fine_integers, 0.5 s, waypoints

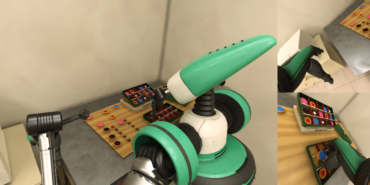R 473 -213 80, 2 0 -100, 69 -73 1, 22, tips 15 21 124, 15 72 125, 7 45 63, -10 43 56, -22 42 51. L 335 428 248, 0 0 -100, -100 0 0, 96, tips 15 12 123, 21 -106 124, 4 -106 125, -13 -107 122, -28 -104 102. Base. Camera -135 485 689, 66 -60 -45, -65 -76 6
47317,-21322,8040,29173,11606,280,2231,1491,2138,12429,1543,7239,12497,659,4499,6275,-1010,4327,5580,-2180,4164,5051,33468,42839,24767,22201,-22214,21,9600,1504,1203,12307,2110,-10570,12422,397,-10623,12529,-1254,-10689,12155,-2813,-10440,10220,0,0,0

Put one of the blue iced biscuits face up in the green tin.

41124,-26984,6305,30062,9080,144,730,1612,2973,12273,1602,6489,12356,660,4507,6275,-1022,4358,5558,-2140,4164,5050,33425,42813,24684,22201,-22213,5,9600,1505,1203,12307,2110,-10569,12422,397,-10623,12529,-1254,-10689,12155,-2813,-10440,10220,0,-1,1
